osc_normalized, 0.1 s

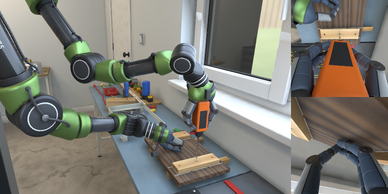R 603 33 58, 73 21 -65, -56 74 -38, 0, tips 0 -5 144, 12 3 144, -12 5 145. L 635 -64 203, 0 0 -100, 100 8 0, 35, tips 0 27 144, 12 -26 146, -12 -25 146. Base. Camera 344 -666 511, 16 94 -31, 99 -17 0

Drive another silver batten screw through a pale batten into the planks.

[0.000, 0.000, 0.000, 0.000, 0.000, 0.000, 1.00, 0.000, 0.000, 0.000, 0.000, 0.000, 0.000, 0.000, 0.000, 0.000, 0.001, 0.000, -0.019, 0.000, 0.000, 0.000, 0.68, 0.000, 0.000, 0.000, 0.000, 0.000, 0.000, 0.000, 0.000, 0.000, 0.000, 0.000, 0.000]
